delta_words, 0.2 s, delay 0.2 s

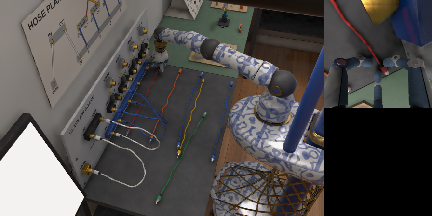R -28 1220 1464, -4 99 10, -21 -11 97, 27, tips 0 -21 132, 19 11 133, -19 11 132. Base. Camera 2029, -1 72 69, 100 1 0

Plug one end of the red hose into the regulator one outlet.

R left 3 down 9 away 1 tipaway 0 open 1t500500500i500500500m499500499
